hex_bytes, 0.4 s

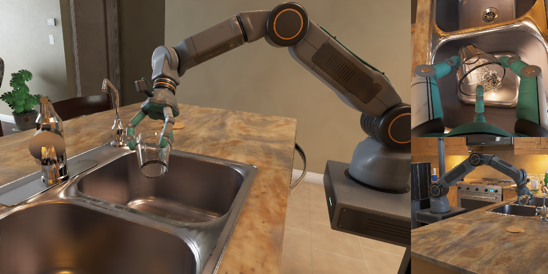R -111 214 577, -5 76 -65, -57 51 64, 77, tips 0 -46 146, 39 24 146, -41 24 146. Camera 1209, 2 30 95, 100 -6 0

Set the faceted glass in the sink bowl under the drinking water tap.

7F88E08BB5F461A5CC905800800800800800800800800800
